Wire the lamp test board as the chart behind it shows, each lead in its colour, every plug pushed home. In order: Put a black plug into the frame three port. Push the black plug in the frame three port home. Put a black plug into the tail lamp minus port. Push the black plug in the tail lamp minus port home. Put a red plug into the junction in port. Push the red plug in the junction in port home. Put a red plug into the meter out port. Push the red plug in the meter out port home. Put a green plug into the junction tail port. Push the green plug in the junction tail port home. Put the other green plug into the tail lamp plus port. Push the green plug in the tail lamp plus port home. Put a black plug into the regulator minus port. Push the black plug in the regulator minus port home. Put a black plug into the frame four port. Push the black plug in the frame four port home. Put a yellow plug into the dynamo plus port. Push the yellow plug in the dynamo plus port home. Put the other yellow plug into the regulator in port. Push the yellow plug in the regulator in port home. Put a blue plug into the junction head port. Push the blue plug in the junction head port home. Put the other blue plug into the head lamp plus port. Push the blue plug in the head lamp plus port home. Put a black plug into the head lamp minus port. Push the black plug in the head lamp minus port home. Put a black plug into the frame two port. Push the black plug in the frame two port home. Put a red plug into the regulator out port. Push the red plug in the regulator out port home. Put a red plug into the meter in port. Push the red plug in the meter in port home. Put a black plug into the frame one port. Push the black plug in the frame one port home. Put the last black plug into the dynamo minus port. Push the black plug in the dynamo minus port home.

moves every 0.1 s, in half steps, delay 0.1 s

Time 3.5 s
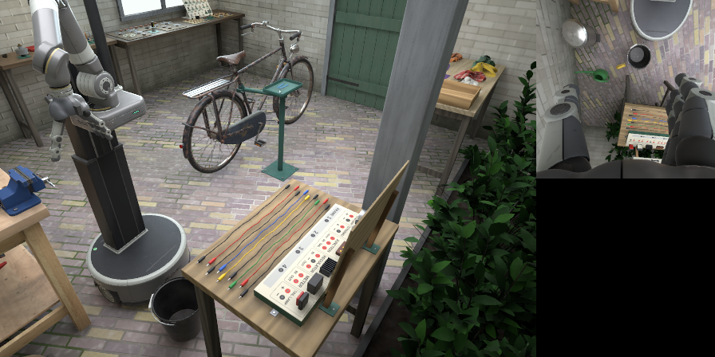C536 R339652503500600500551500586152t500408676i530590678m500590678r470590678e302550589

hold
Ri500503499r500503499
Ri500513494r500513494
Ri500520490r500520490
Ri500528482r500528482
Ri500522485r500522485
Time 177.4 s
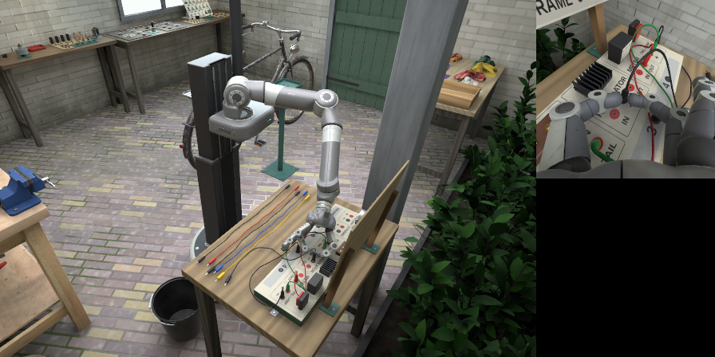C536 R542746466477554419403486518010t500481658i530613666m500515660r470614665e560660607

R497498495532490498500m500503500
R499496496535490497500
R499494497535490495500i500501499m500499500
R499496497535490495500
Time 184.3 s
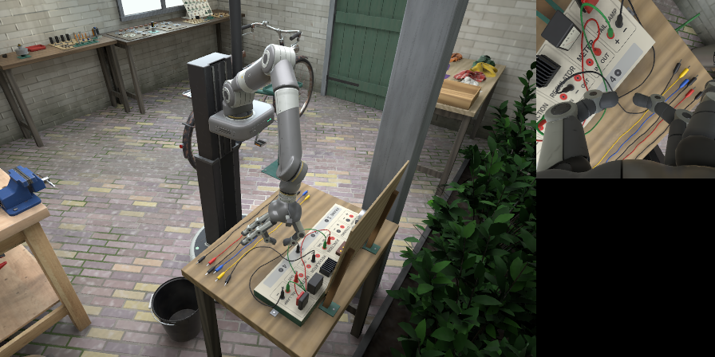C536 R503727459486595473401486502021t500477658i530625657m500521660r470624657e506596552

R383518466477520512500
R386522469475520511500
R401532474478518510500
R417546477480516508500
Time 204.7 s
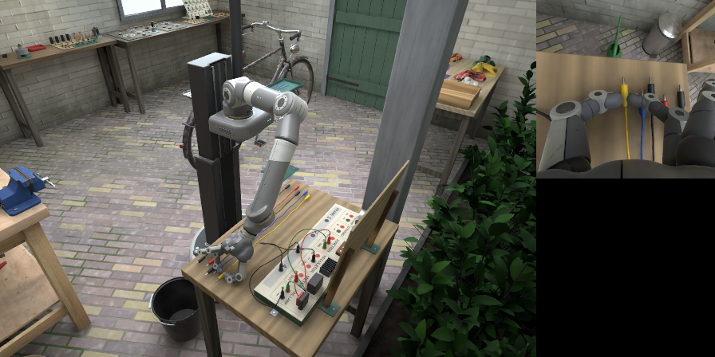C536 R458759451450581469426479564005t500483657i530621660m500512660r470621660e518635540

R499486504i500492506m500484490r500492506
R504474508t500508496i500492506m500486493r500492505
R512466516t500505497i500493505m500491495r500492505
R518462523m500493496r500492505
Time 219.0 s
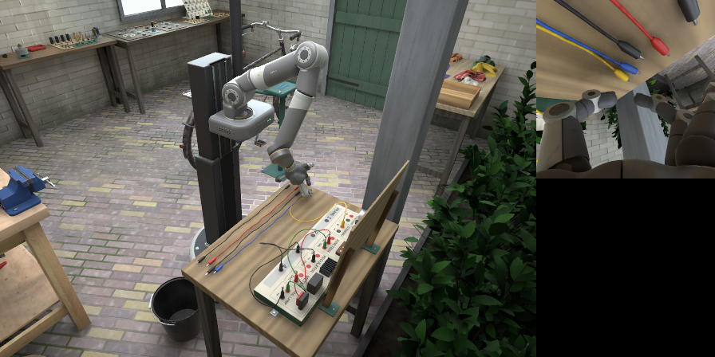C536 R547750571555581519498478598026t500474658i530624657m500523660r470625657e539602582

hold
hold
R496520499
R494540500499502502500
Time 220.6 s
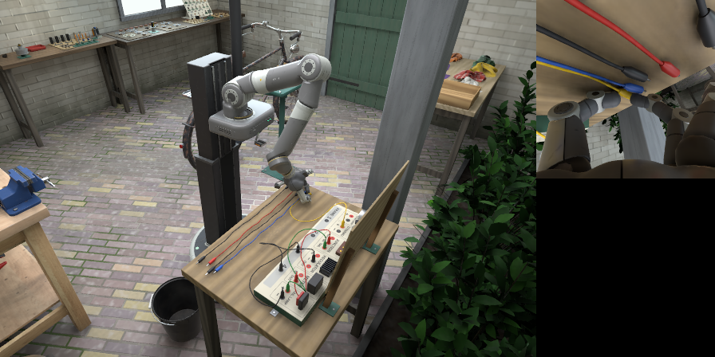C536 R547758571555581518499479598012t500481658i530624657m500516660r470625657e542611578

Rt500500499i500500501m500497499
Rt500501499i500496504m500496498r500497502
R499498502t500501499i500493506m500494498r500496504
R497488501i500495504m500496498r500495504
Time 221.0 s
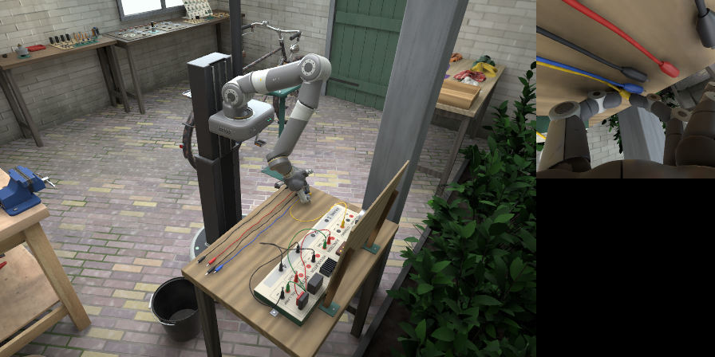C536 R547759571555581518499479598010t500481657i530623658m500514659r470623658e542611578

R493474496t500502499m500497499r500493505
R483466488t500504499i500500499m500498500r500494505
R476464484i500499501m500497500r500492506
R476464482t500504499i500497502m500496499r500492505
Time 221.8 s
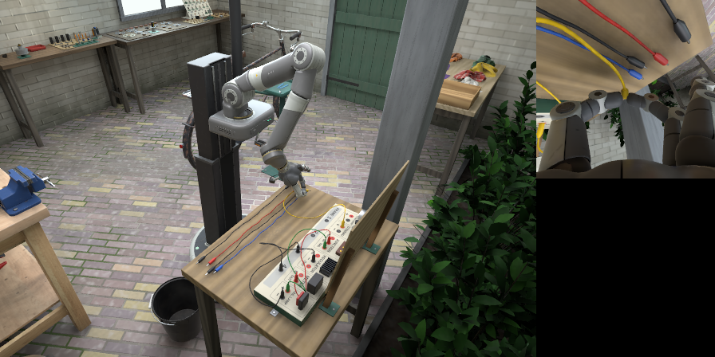C536 R540748567555581519499478598005t500483657i530609669m500512660r470606670e535601577

Ri500492504r500492504
hold
Ri500496502m500493496r500496502
R502484494497496503500i500495502r500496502e499482523
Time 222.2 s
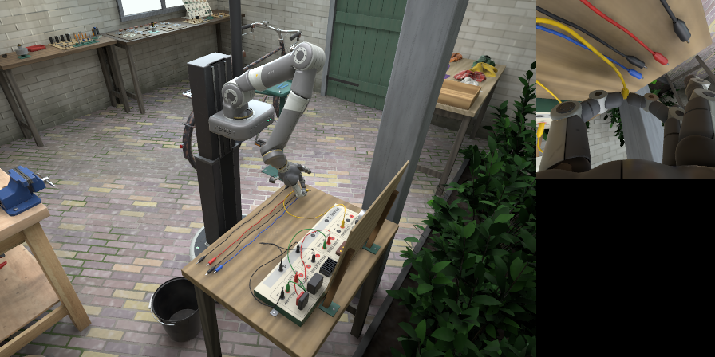C536 R541748567555581519499478598005t500484658i530601674m500512660r470598675e535601577

R503456484490486511500i500494503r500497501e489446560
R505434472482478522500i500495502m500492496e475416589
R507420460478472529500i500497501e465410600
R508426442477470532500t500506497m500491495e470432593
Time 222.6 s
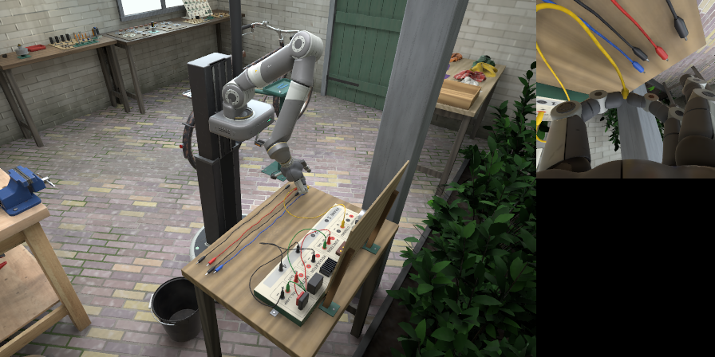C536 R541740563546587518491485598005t500484658i530596676m500512660r470594676e532591588

R509446427474470534500t500507496m500489494
R511466413474468534500t500508496m500488493
R512482403474468534500t500509495m500486492
R512492397472468533500m500485491
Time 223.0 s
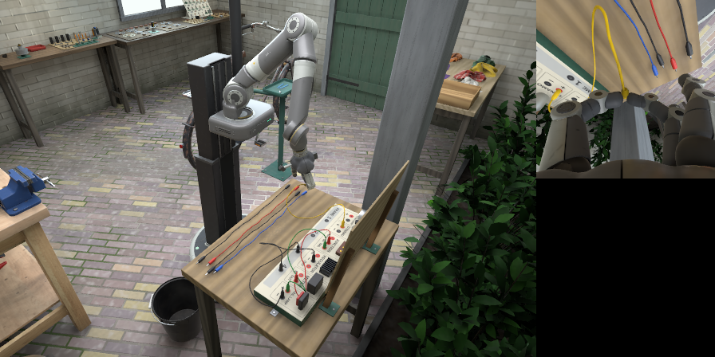C536 R542727546518598507467499594005t500484658i530594676m500512660r470594676e532584605

R512494397472468533500
R512494399472468533500
R511496396472468533500
R511496396472468533500
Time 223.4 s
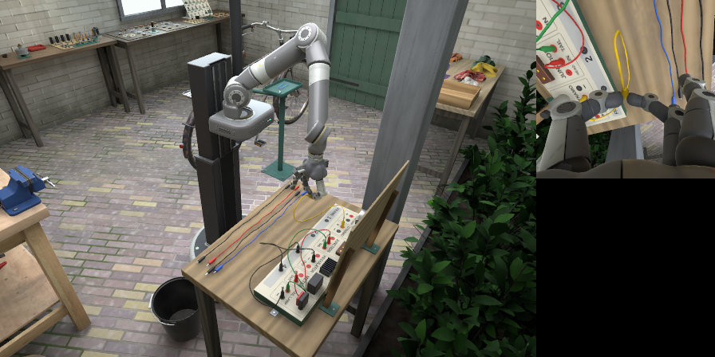C536 R544726526497600492447505585004t500484658i530594676m500512660r470594676e541594607

R510496398472468533500
R510496398472468533500
R509496400472468533500
R509498400472468533500
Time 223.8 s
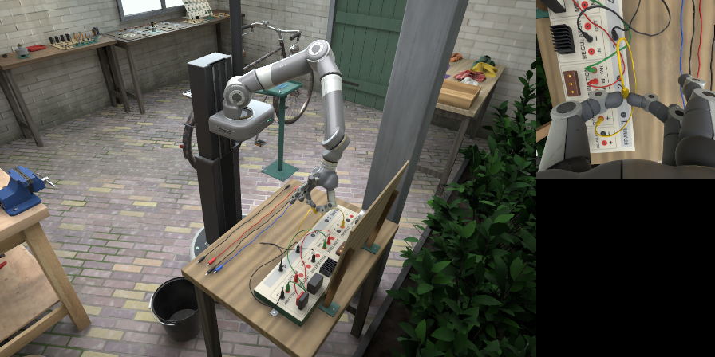C536 R546724500475591467425503566004t500484658i530594676m500512660r470594676e553615608

R507500399472468533500
R506508410473468531500
R505520426474470527500
R503538444480476523500
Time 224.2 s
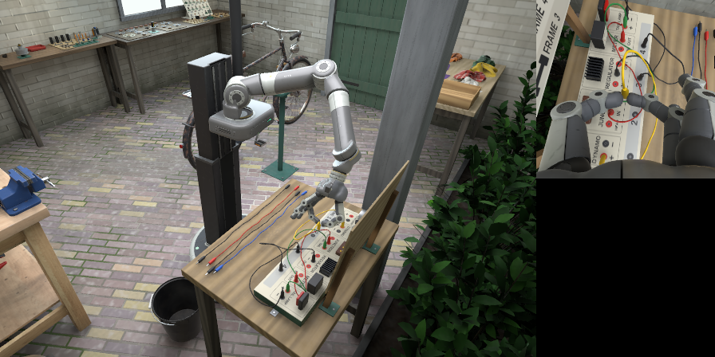C536 R547725479466576444412494547004t500484658i530594676m500512660r470594676e559634607

R502558463487484515500
R501570477491490510500
R499570491494494506500
R500554500495496503500
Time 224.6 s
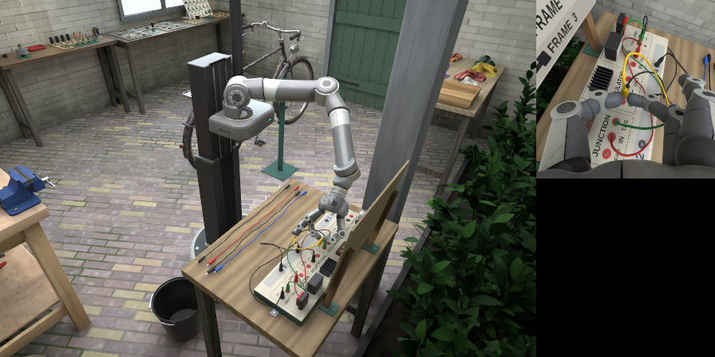C536 R548737471464567435408488538004t500484658i530594676m500512660r470594676e560651606

R499528502m500486492
R497510501500498500500t500506497i500499501m500491495r500499501
Rt500505497m500492496
hold
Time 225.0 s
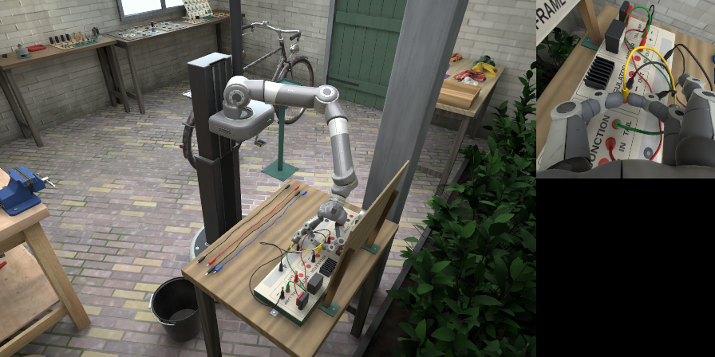C536 R548742472465565433408488537004t500484658i530594676m500512660r470594676e560654606

hold
R502500501499500502500t500506497i500501499m500491495r500501499
R504502501497500503500t500507496m500489494
R504506501497500503500
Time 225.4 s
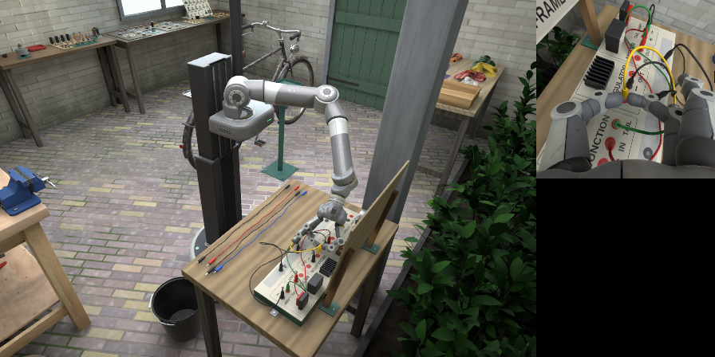C536 R548743472465565433408488537005t500484658i530594677m500512660r470594677e560655606

R502508501
R500508500
R500508500
R500506500
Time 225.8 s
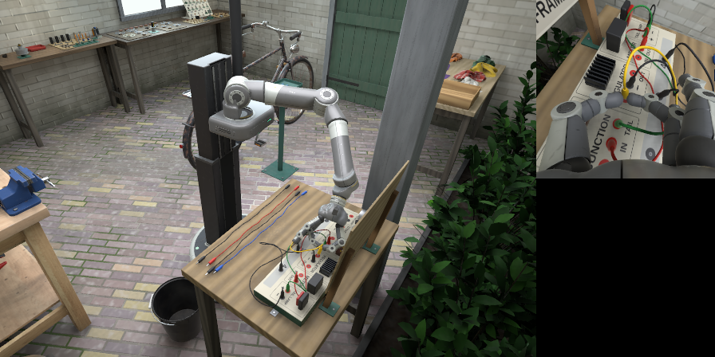C536 R548744472464564432408487537004t500484658i530595676m500512660r470595676e560658607

R500504500
hold
Rt500508495m500486492
Rt500510495m500484491
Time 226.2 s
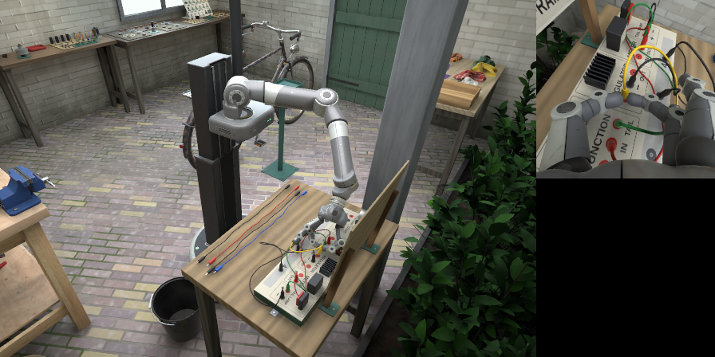C536 R549745472464564432408487537005t500484658i530595676m500512660r470595676e560658607

Rt500511493m500482489
Rt500513492m500479487
R497502501502500501500t500515491m500477485
R493500502501500503500
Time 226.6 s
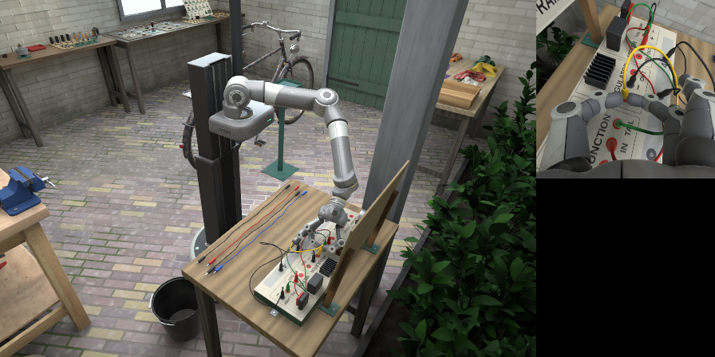C536 R549745472464564432408486537004t500484658i530595676m500512660r470595676e560658607

R490502505501500503500
R490502505501500503500
R492504504
R497506501
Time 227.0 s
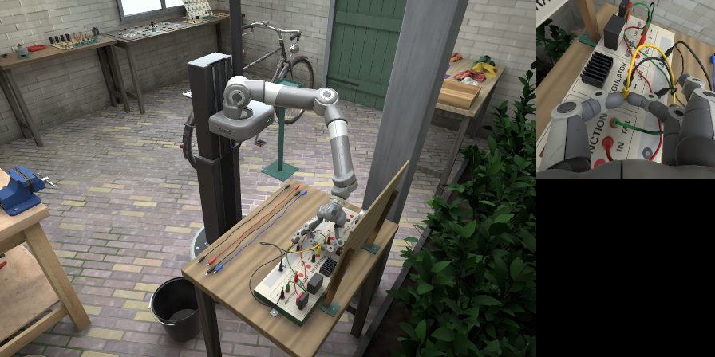C536 R547745473463564432408485536004t500485657i530595676m500513662r470595676e560658608

R500506500
R501506498t500514492m500475482
R501508498
R500506500
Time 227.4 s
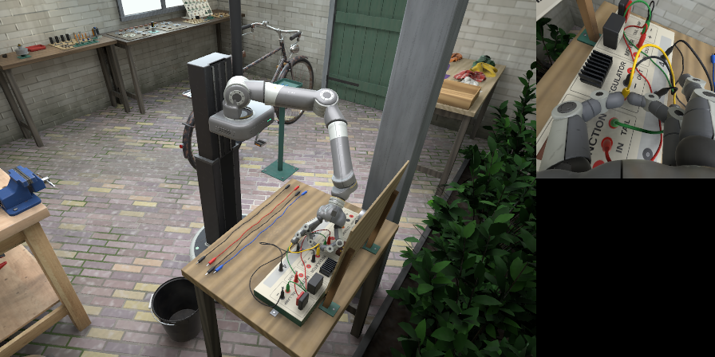C536 R547746473462564433408485537004t500485657i530595676m500513662r470595676e560659607

R500504500
R500504500
hold
hold
Rt500512493i500503499m500477484r500503499
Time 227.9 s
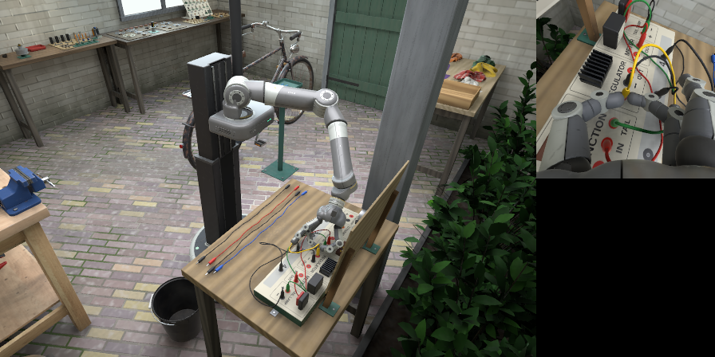C536 R547746473462563432408485537004t500486657i530595676m500513662r470595676e560659607

R500502500t500505497i500513493m500489491r500513493
R500500500t500496500i500521488m500502496r500524486
R500498500503500499500t500493501i500526483m500507498r500521487
R499496497514498494500t500492501m500508499r500516489
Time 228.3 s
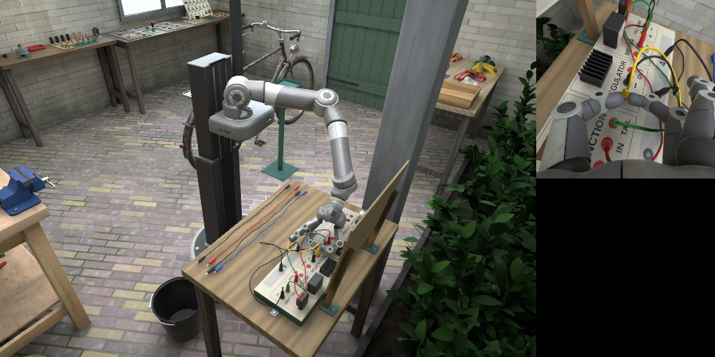C536 R547746473462564433408485537005t500484657i530610668m500513660r470611667e560659607

R497496495527498488500i500510492r500510492
R496494492535496484500t500497500m500502500
R498496493535496482500t500499500i500501499
R497494495535496482500i500502498
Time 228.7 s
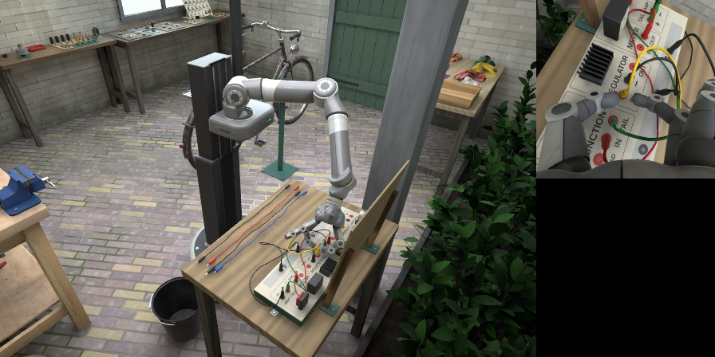C536 R547746472472581449406487531019t500478658i530623659m500520660r470624657e556637591

R497496495535496482500
R498496493535496482500
R496498492537496483500t500501500e434454405
R498498493537496483500
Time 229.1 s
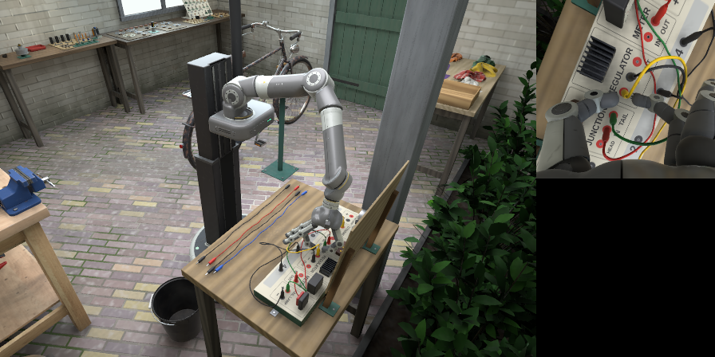C536 R547745472483593468404491526019t500478658i530623659m500520660r470625657e547626576

R496500492535496482500
R497500495535498484500
R497500497532498485500
R497502497520498490500
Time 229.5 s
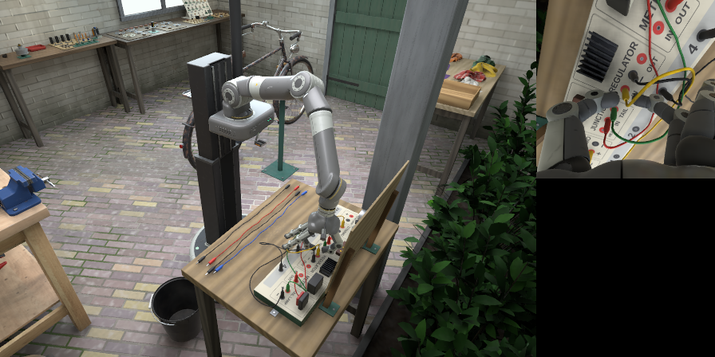C536 R547745471496600496402497521018t500478658i530623659m500520660r470625657e531623555

R496502499510498495500
hold
hold
hold
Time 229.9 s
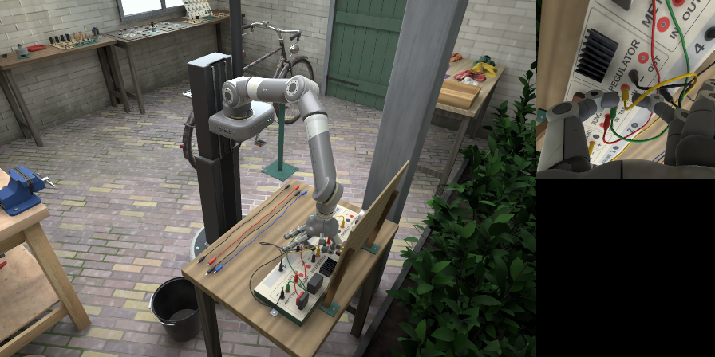C536 R547745471498600500402498520018t500478658i530623659m500520660r470625657e529624552

hold
R500500500t500505500i500502498m500495500
hold
Rm500495500
Rt500504500m500495500
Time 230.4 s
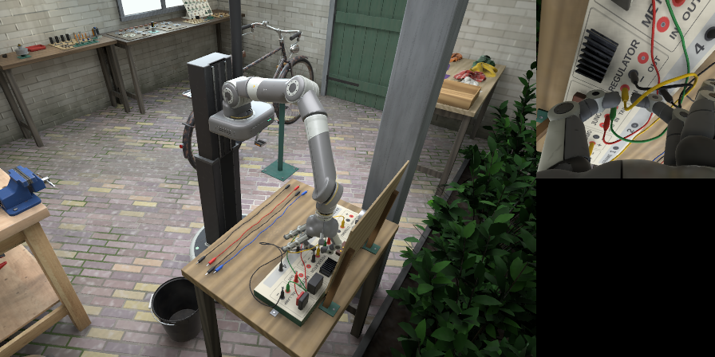C536 R546745471498600500402498520011t500482658i530622659m500516660r470625657e529624552

Rm500495500
Rt500502498i500502498m500495497r500499500
Rt500509493i500499501m500483489r500497503
Rt500516488i500495504m500473480r500493506
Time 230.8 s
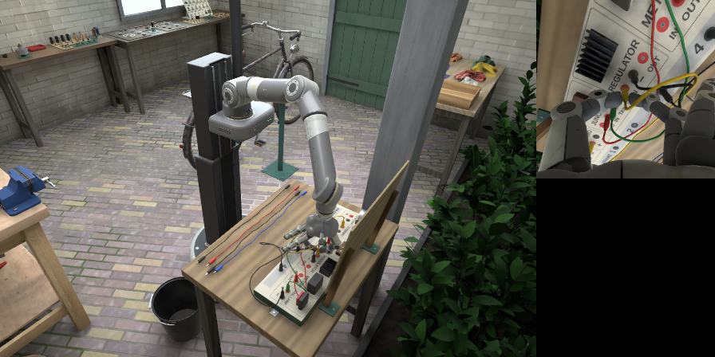C536 R546745471498600500402498520006t500484657i530621660m500513659r470623658e529624552

Rt500518488i500492506m500472479r500492506
R500500500t500519488i500491507m500470479r500492506
R500502500i500492506r500492506
R500506500i500492505m500469478r500492505
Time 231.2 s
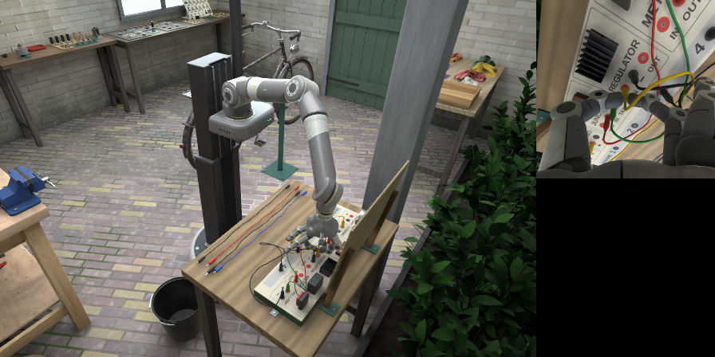C536 R546745471498600500402498520005t500484657i530613667m500513659r470614665e529624552

R500514500t500520487r500492505
R499520502i500496503r500492505
R499524502i500493504r500492505
R499526502i500494503r500492505
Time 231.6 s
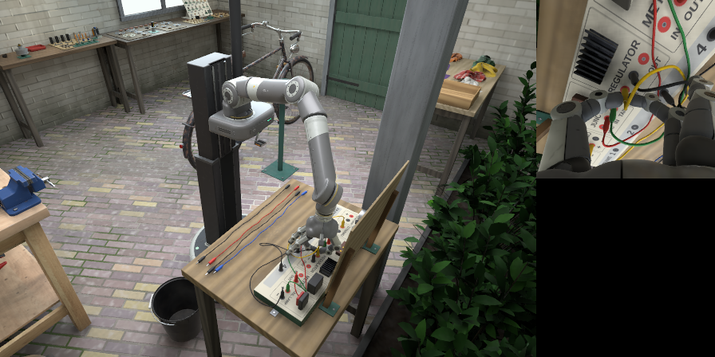C536 R546747471498600500402498520005t500484657i530607671m500513659r470606671e529625552

R499526502i500499501r500493504
Ri500498501
hold
Ri500503498
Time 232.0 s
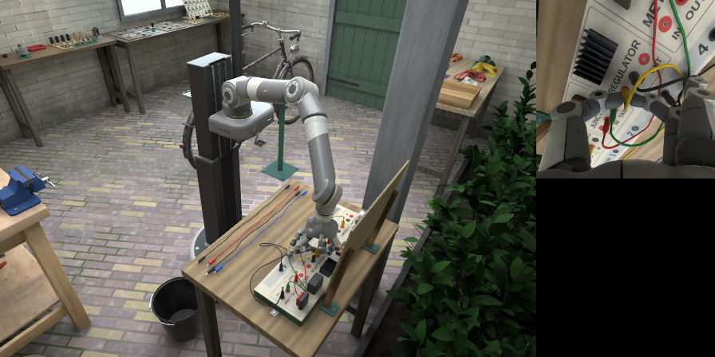C536 R546747470499600499402499520005t500484657i530600675m500513659r470598675e529626552

hold
hold
hold
hold
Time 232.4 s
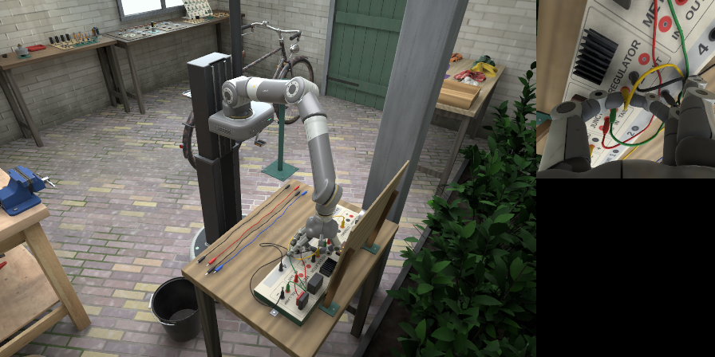C536 R546747470499600499402499520005t500484657i530606671m500513659r470598675e529626552

hold
R499522502t500518489i500503498m500471481r500501499
R499516502500500500500t500509494i500505496m500483490r500511494
R500508500t500498499i500513490m500499498r500516490
R501496503t500493501i500512491m500507501r500516490
R503478516t500493501m500509501r500514489
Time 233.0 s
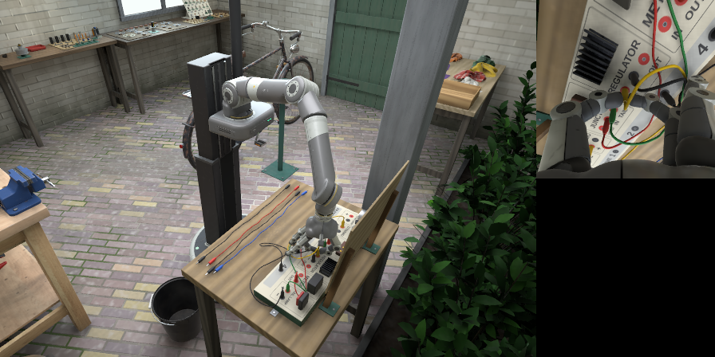C536 R546747471499600499402499520005t500484657i530608670m500513659r470607671e529625552

R508456528t500494502m500509502r500513490
R506436527497502501500t500497501i500505496m500503501
R499426516497502503500t500499500i500505496
R474422502496506507500i500505496
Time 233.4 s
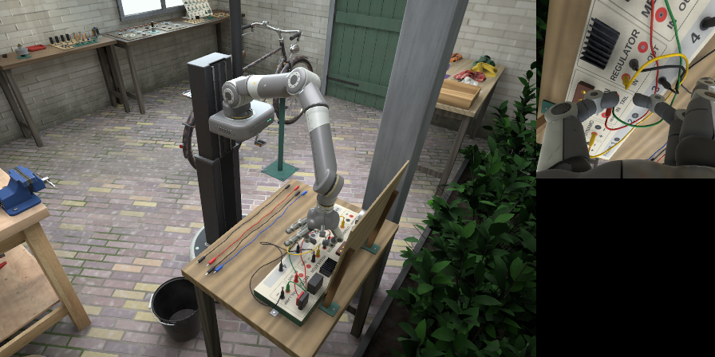C536 R547736475498600498402499521021t500477658i530618663m500521660r470624657e530613559

R444424492492510510500i500505495
R411454488487512513500i500504496
R388490483486512517500i500504496
R380510480486512517500i500503497
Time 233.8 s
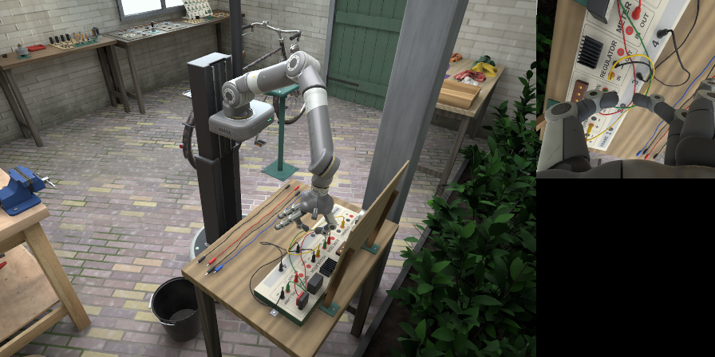C536 R536724474492599492404494527020t500477658i530620661m500521660r470625657e529605564

R379514478484514516500
R378512481484514516500
R378512481484512516500i500503497
R380514480484512516500i500503497e493512483
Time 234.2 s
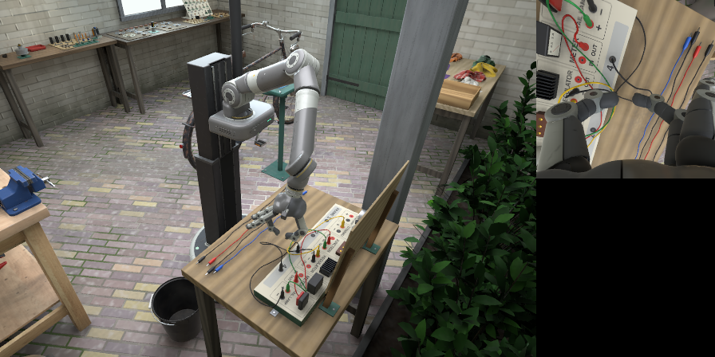C536 R505726469478596481409486539020t500477658i530619662m500521660r470625657e528605563

R378514479486514517500i500503497
R378512479484514516500i500507494
R382516481484512516500
R398530484485512514500
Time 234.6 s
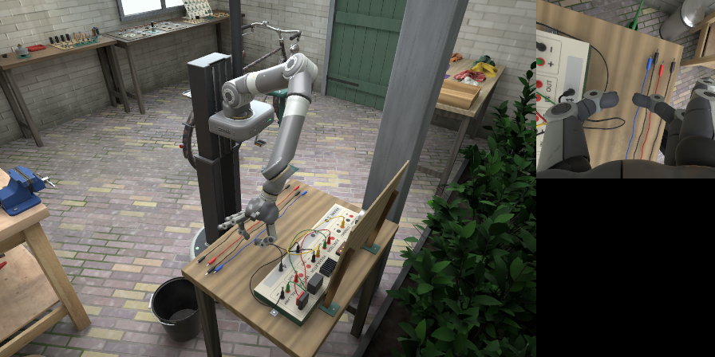C536 R478729464465590474415481550020t500477658i530620662m500521660r470625657e526610558

R414546485487512513500
R436560490490508511500
R452566493491506510500
R464566495491506508500
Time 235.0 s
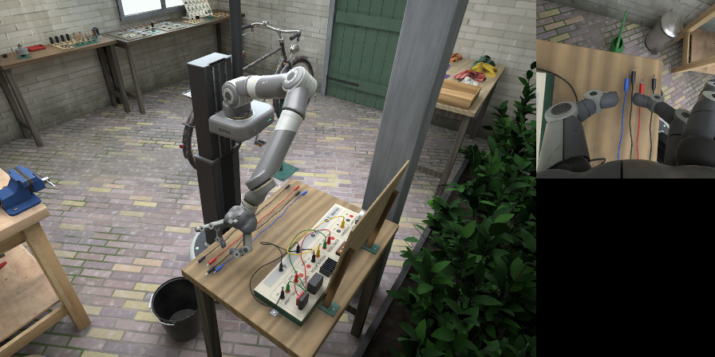C536 R461739461455584470421479557020t500477658i530625657m500521660r470625657e527623551

R472558495494506506500
R484536497
R496516499497500501500
R499504502
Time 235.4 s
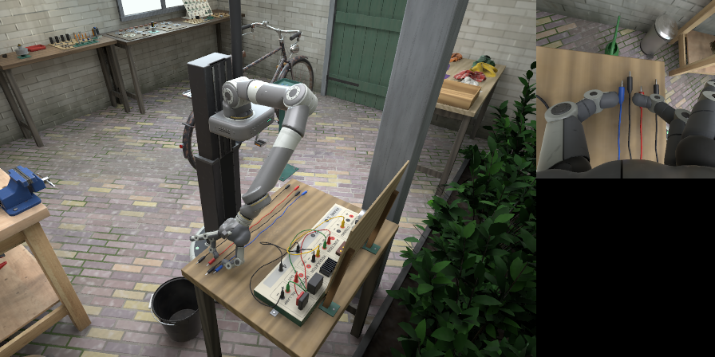C536 R455750460451581468424478561020t500477658i530625657m500521660r470625657e528632549

hold
hold
R500520500
R499540502
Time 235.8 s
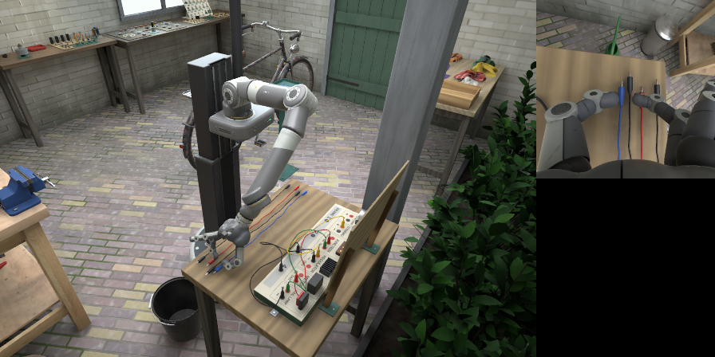C536 R455750460451581468424478561020t500477658i530625657m500521660r470625657e528632549

R499544502
R501534498
R500520500
hold
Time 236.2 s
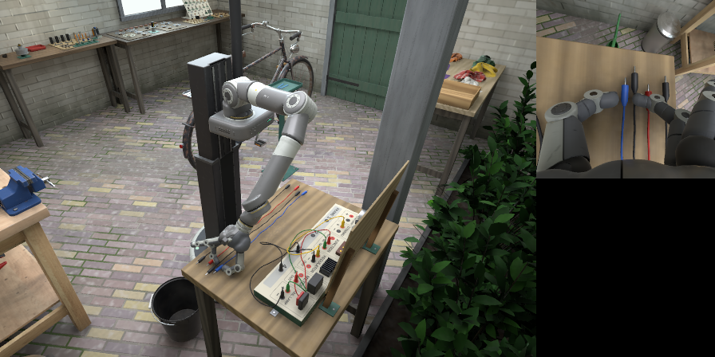C536 R455758460451581467424478561019t500478657i530625657m500521660r470625657e528638547

Rt500504501m500495500
hold
Rt500504501m500495500
Rt500504501m500495500
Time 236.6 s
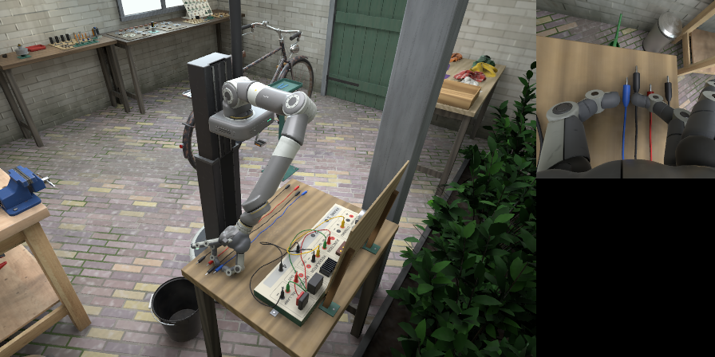C536 R455758460452581467424479561013t500480657i530625657m500517660r470625657e527638547

Rm500495500
Rt500504500m500495500
Rt500504500m500495500
Rt500499500m500499499
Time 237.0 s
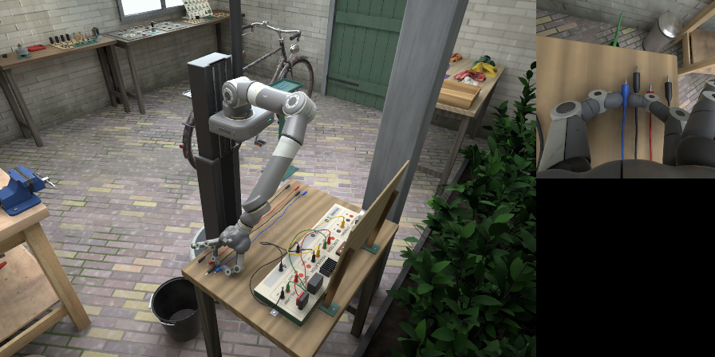C536 R455759460452581467424479561005t500484658i530625657m500512661r470625657e527638547

Rt500502498i500498501m500493496r500498501
Rt500505496i500495505m500488492r500495505
Rt500508495i500492506m500484490r500492506
Ri500492506m500485491r500492506
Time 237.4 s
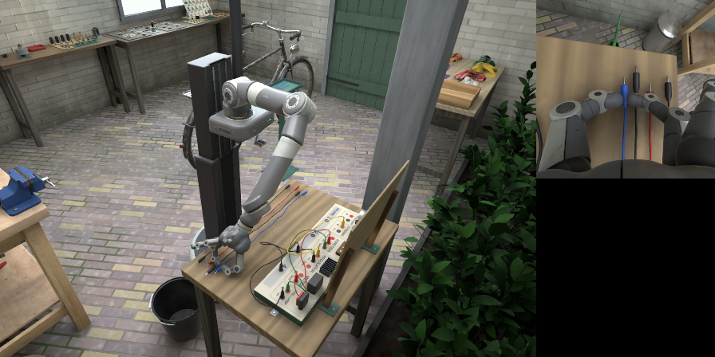C536 R455759460451581467424479561005t500483657i530622659m500512660r470622659e527638547

R499498504t500509496i500492506r500492506
R499488504i500492506r500492505
R504474508t500508496i500492505m500487493r500492505
R514464515t500505497i500492505m500492496r500492505
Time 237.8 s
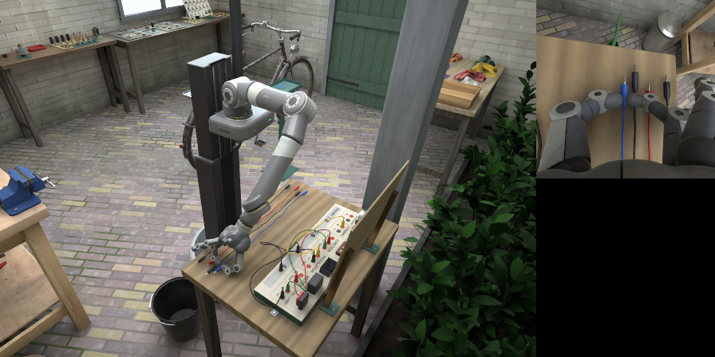C536 R455757460451581468424478561004t500483658i530612667m500511660r470611667e528636548

R518462523t500504497i500492505m500493496r500492505
R519464525i500492505r500492505
R515472519i500492505r500492504
R510484509t500505497i500493503r500492504
